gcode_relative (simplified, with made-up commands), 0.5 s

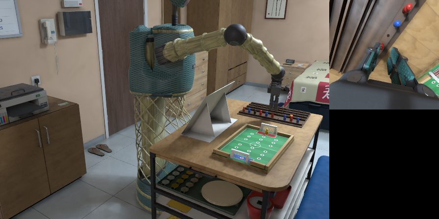R 767 -39 98, 0 0 -100, 8 -100 0, 28. Base. Camera 828 -1996 749, -37 86 -34, 92 39 -1

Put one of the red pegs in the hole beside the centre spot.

G91 G1 X0.7 Y8.0 Z-11.0 A-0.2 B0.2 C-1.6 S28.5
